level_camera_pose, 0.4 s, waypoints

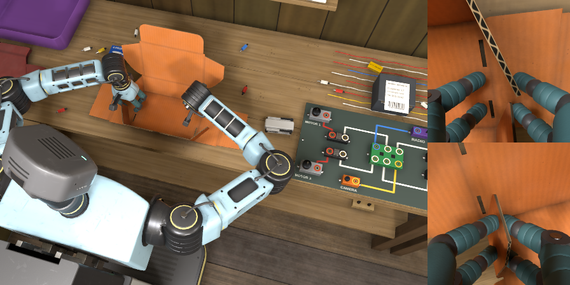R -96 1122 646, -5 90 42, -89 -23 38, 0, tips 19 -6 130, 19 7 131, -19 6 129, -19 -8 131. L -328 1142 661, 1 100 4, -93 0 36, 26, tips 19 21 131, 19 -21 131, -19 -20 131, -19 21 131. Base. Camera 1181, -4 91 40, 100 4 0
R476781412495590542411477538000t500500500i500500500m500500500r500500500 L418786415501600504407500536026t500500500i500500500m500500500r500500500 B500500500

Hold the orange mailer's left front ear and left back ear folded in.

R476781412493591542411476538001t500521489i499463468m500462465r499524488 L421786414500600503404499527012t500494500i500508500m500508500r500497500
